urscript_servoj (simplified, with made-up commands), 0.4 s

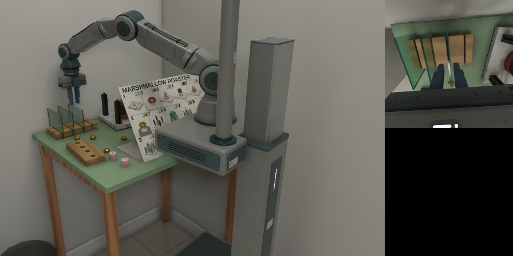R joints -21 59 -11 59 11 63 16, 707 182 140, 0 0 -100, -11 -99 0, 18. Torso joints 593. Base. Camera -640 1029 617, 58 -73 -37, -78 -62 2
servoj([-0.3690, 1.0234, -0.1978, 1.0334, 0.1879, 1.0977, 0.2844])
rq_move(213)
set_torso([0.593])
set_base([0.000, 0.000, 0.0000])

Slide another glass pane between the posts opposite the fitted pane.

servoj([-0.3636, 1.0561, -0.1902, 1.0250, 0.1900, 1.0808, 0.2746])
set_base([0.000, 0.000, 0.0004])
